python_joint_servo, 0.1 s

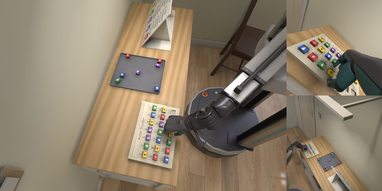R joints -59 73 85 -36 -53 66, 442 495 43, 2 0 -100, 99 16 2, 18, tips 15 22 122, 15 74 123, 6 35 83, -8 31 75, -18 31 66. Torso joints 705. Base. Camera 496 779 855, 14 -47 -87, -95 -31 1
arm.servo_j([-1.022, 1.279, 0.085, -0.631, -0.917, 1.158])
arm.gripper.move(0.018)
arm.move_thumb(0.015, 0.022, 0.122)
arm.move_index(0.015, 0.074, 0.123)
arm.move_middle(0.006, 0.035, 0.083)
arm.move_ring(-0.008, 0.031, 0.075)
arm.move_little(-0.018, 0.031, 0.066)
torso.move(0.705)
base.move(0.000, 0.000, 0.000)

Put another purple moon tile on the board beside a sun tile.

arm.servo_j([-1.023, 1.302, 0.083, -0.635, -0.960, 1.184])
arm.move_thumb(0.015, 0.021, 0.122)
arm.move_index(0.015, 0.075, 0.123)
arm.move_middle(0.006, 0.037, 0.087)
arm.move_ring(-0.008, 0.031, 0.077)
arm.move_little(-0.018, 0.033, 0.070)
